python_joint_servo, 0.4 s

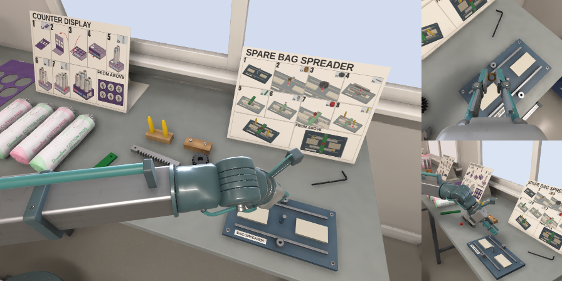R joints 64 90 167 157 19 -53 150, 501 -804 108, 50 -42 -76, -65 -76 0, 16. Torso joints 591. Base. Camera 178 -721 617, 64 18 -75, 29 -96 2
arm.servo_j([1.125, 1.570, 0.167, 0.157, 0.339, -0.930, 2.610])
arm.gripper.move(0.016)
torso.move(0.591)
base.move(0.000, 0.000, 0.000)

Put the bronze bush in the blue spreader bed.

arm.servo_j([1.173, 1.535, 0.174, 0.164, 0.362, -0.904, 2.571])
arm.gripper.move(0.008)
